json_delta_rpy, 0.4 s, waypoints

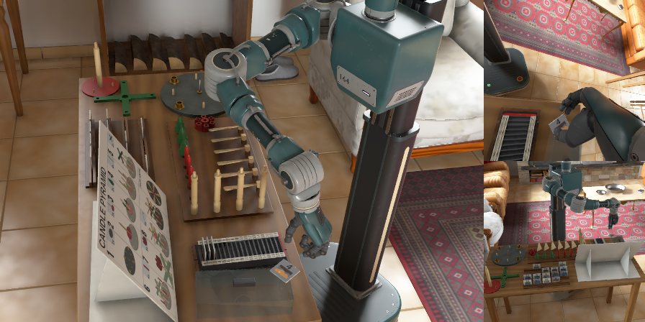R 407 192 121, 25 -33 -91, -55 72 -41, 34, tips 15 23 124, 24 71 126, 6 72 125, -10 40 66, -21 39 59. Base. Camera 1134 878 1155, -48 -61 -63, -81 59 5

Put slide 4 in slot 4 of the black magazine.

{"arm": {"position": {"x": -14.2, "y": -2.0, "z": -2.2}, "rotation": {"roll": -11.3, "pitch": -10.8, "yaw": 17.7}, "grip": 0.30, "thumb": {"thumb_x": 0.0, "thumb_y": 4.5, "thumb_z": -0.8}, "index": {"index_x": -0.5, "index_y": -3.2, "index_z": -0.5}, "middle": {"middle_x": 0.0, "middle_y": -3.1, "middle_z": -0.3}, "ring": {"ring_x": -1.0, "ring_y": 0.0, "ring_z": 0.0}, "little": {"little_x": 1.0, "little_y": 0.0, "little_z": 0.0}}, "base": {"forward": 0.0, "left": -0.1, "turn_left": 0.0}}
